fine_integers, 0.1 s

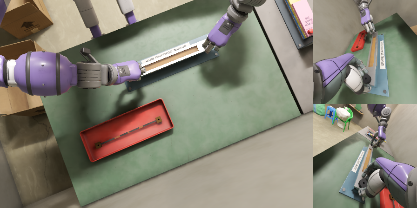R 443 -12 71, 0 -1 -100, 9 100 -1, 33, tips 15 23 125, 24 71 125, 6 71 125, -10 40 66. L 444 306 72, 0 0 -100, -52 85 0, 33, tips 15 -23 124, 24 -71 126, 6 -71 125, -10 -40 66. Base. Camera 649 -2 933, -8 4 -100, 38 92 1
44253,-1172,7062,-1373,-31351,91,3297,1476,2268,12465,2375,7057,12501,580,7073,12543,-1016,4013,6556,44354,30584,7175,-8462,30231,42,3339,1496,-2251,12416,2399,-7094,12582,631,-7087,12542,-977,-4020,6607,0,0,0

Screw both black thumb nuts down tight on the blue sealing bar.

44220,-1267,6962,4501,-31068,100,3311,1471,2248,12385,2374,7063,12499,576,7001,12536,-1014,3996,6538,44260,30623,7075,-13832,28187,48,3328,1496,-2314,12338,2395,-7088,12584,634,-7087,12543,-979,-4020,6618,-8,14,0
